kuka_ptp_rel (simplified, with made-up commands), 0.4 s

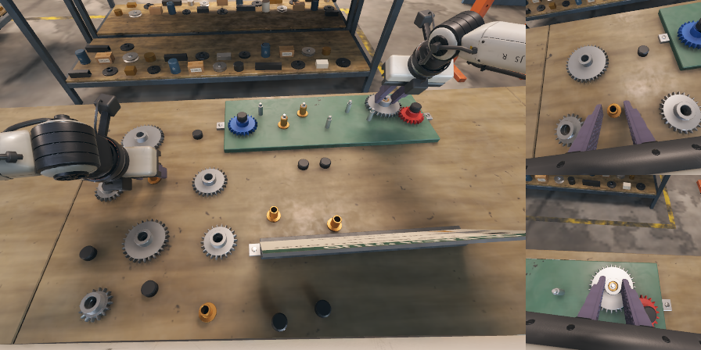R joints 91 38 -109 60 -96 48 32, 715 -345 868, 50 -4 -86, -7 -100 0, 31. L joints 84 59 -103 124 46 -69 -100, 485 244 846, 50 4 -87, 6 -100 -1, 42. Torso joints 344. Base. Camera 144 -1 1304, 59 -1 -81, -1 -100 0

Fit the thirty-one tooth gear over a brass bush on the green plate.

R: PTP_REL {A1 -0.17, A2 -0.30, A3 0.06, A4 -0.46, A5 0.21, A6 0.06, A7 -0.23}
R: GRIP(46.4)
L: PTP_REL {A1 -0.06, A2 -0.13, A3 0.01, A4 -0.07, A5 0.01, A6 -0.05, A7 0.05}
L: GRIP(1.9)
